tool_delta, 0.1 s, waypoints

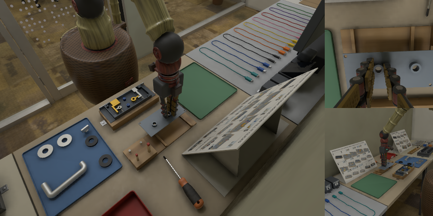R 15 581 456, 1 100 -1, -75 0 -66, 18. Base. Camera 1479, -1 77 63, 100 1 0

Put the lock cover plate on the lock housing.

R413523485500499500492 B501500500
